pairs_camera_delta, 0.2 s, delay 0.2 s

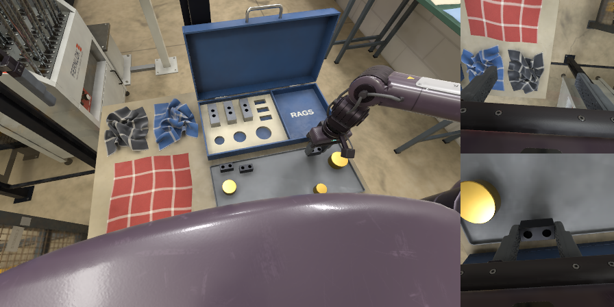R 297 -12 664, -1 45 89, -98 16 -9, 46. L -413 -96 366, 0 45 89, -98 18 -9, 110. Base. Head -11 63. Camera 639, 0 -45 -89

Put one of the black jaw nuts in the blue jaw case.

R: position x=-30 y=-55 z=-16 rotation rx=-0.1 ry=+0.2 rz=-0.1 grip=-10 | L: position x=+0 y=+0 z=+0 | base forward=+0 left=+0 turn_left=+0.0 | head pan=+0.1 tilt=-0.1
